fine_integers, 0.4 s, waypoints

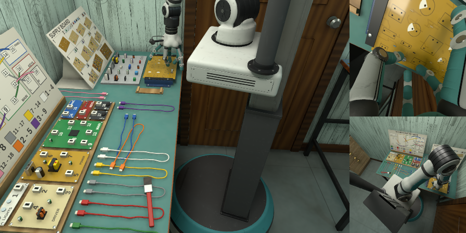R 368 -217 856, 0 6 -100, -17 -98 -5, 31, tips 0 -25 146, 102 -33 137, 15 21 147, -12 16 147, -76 -25 151. Base. Camera -31 914 1461, 24 -74 -62, -95 -32 1
36849,-21733,85553,-30743,2701,60,3148,0,-2546,14642,10184,-3325,13703,1528,2067,14685,-1175,1625,14650,-7631,-2453,15053,0,0,0

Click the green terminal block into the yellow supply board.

43440,-15863,84857,-29299,10457,-87,2140,0,-1737,14444,11140,-3596,13032,1067,1496,14490,-875,1222,14473,-11209,-3665,13013,3,0,0
